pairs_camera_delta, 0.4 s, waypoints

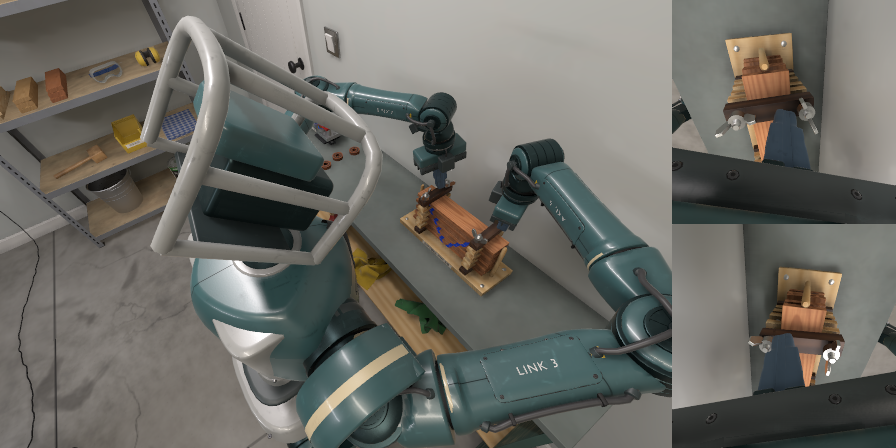R 372 1 689, 20 51 84, -61 73 -30, 0. L 269 -107 801, 28 60 75, 93 -37 -5, 0. Base. Camera 750, -11 -64 -76

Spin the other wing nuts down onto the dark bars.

R: position x=+2 y=+3 z=+4 rotation rx=+0.1 ry=+0.2 rz=-0.1 grip=+1 | L: position x=+0 y=+0 z=+0
